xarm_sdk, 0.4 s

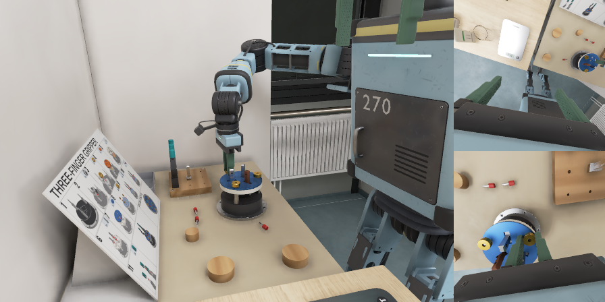R 421 -262 114, 0 0 -100, 0 -100 0, 23. L 336 183 481, 0 0 -100, 0 -100 0, 110. Base. Camera 663 553 473, -26 -91 -33, -96 29 -4
right.set_servo_cartesian([420.6, -262.0, 113.8, -180.0, 0.1, 0.2])
right.set_gripper_position(181)
left.set_servo_cartesian([335.5, 183.4, 480.8, -180.0, 0.2, 0.0])
left.set_gripper_position(850)
base.move(0.0, 0.0, 0.0)

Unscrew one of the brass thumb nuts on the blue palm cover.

right.set_servo_cartesian([420.6, -261.9, 113.9, -179.9, 0.1, 31.3])
right.set_gripper_position(297)
left.set_servo_cartesian([335.7, 183.7, 480.5, -180.0, 0.2, 0.0])
